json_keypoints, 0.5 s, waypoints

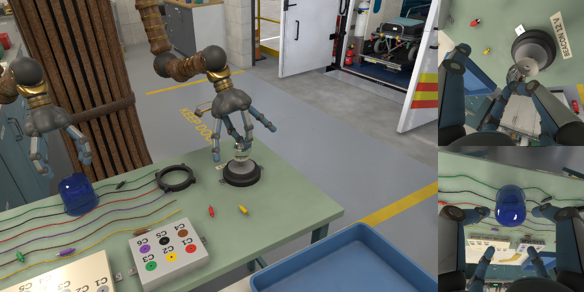R 431 -240 159, 36 -1 -93, 67 69 25, 124, tips 0 -72 179, 72 0 179, 0 72 179, -72 0 179. L 691 246 143, 49 0 -87, -87 -2 -49, 0, tips 0 8 178, 116 0 177, 0 -8 178, -128 0 172. Camera 1331 -292 667, -70 48 -53, 60 80 -7
{"right": {"points": [388.6, -238.8, 270.9, 383.0, -289.6, 140.7, 479.8, -189.7, 176.9], "thumb": [0.0, -71.8, 178.6], "index": [71.6, 0.0, 178.9], "middle": [0.0, 71.6, 178.9], "ring": [-71.6, 0.0, 178.9]}, "left": {"points": [631.3, 245.3, 247.8, 681.8, 245.4, 138.5, 699.2, 245.8, 148.3], "thumb": [0.0, 7.6, 178.3], "index": [115.9, 0.0, 177.3], "middle": [0.1, -8.4, 178.4], "ring": [-127.9, 0.0, 171.7]}}

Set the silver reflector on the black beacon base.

{"right": {"points": [389.4, -239.2, 270.9, 383.5, -290.1, 140.6, 480.7, -190.0, 176.9], "thumb": [0.0, -71.5, 178.6], "index": [72.5, 0.0, 179.2], "middle": [0.0, 72.5, 179.2], "ring": [-72.5, 0.0, 179.2]}, "left": {"points": [631.4, 243.5, 239.9, 682.0, 243.5, 130.6, 699.4, 243.9, 140.5], "thumb": [0.0, -6.2, 169.5], "index": [116.4, 0.0, 176.6], "middle": [0.0, 12.3, 164.7], "ring": [-128.0, 0.0, 171.6]}}
